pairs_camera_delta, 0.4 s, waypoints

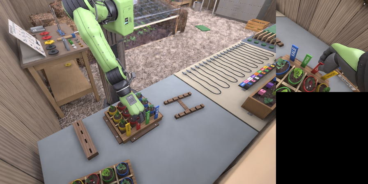R 3 121 650, 10 73 67, 60 50 -63, 5, tips 15 36 125, 23 57 125, 6 56 126, -10 43 56. Base. Camera 1485, -2 -72 -69

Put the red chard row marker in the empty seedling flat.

position x=+0 y=-14 z=-14 rotation rx=+1.8 ry=+1.3 rz=-2.2 grip=+50 thumb thumb_x=+0 thumb_y=-28 thumb_z=+0 index index_x=+1 index_y=+28 index_z=+1 middle middle_x=+0 middle_y=+28 middle_z=+0 ring ring_x=+0 ring_y=-2 ring_z=+7 | base forward=+0 left=+0 turn_left=+0.0
